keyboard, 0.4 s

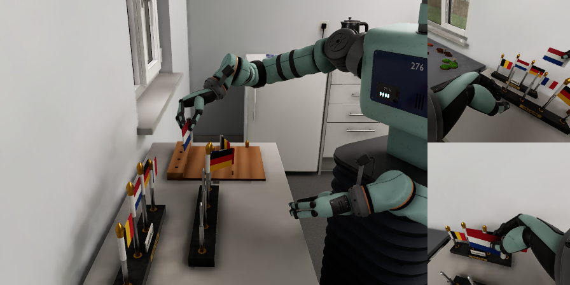R -68 315 865, -12 71 -70, -98 1 18, 0, tips 13 34 104, 20 44 105, 5 44 105. L 181 443 703, -58 43 69, 76 0 65, 13, tips 13 -27 104, 18 -52 105, 4 -52 105. Base. Camera 589, 0 38 92, 100 1 0

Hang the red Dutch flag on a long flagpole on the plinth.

R> d18 f17 s60 e16 L> s1
